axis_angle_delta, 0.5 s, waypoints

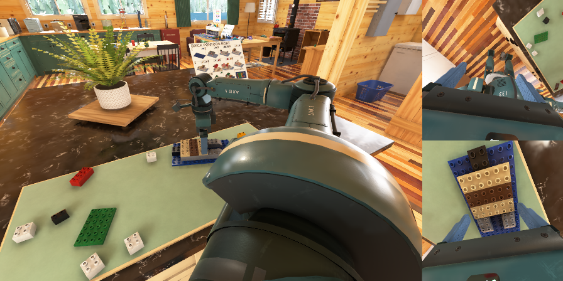R 343 -568 61, 0 0 -100, 54 -84 0, 104. L 313 164 487, 0 0 -100, 0 -100 0, 110. Base. Head -64 35. Camera 69 -79 458, 36 -73 -57, -90 -44 0

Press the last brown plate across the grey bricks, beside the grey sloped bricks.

right position: -9.2 -1.7 1.6; rotation: -0.02 0.00 -1.00 30.4; gripper: 11.0
left position: 0.0 0.0 0.0
base: 0.0 0.0 0.0
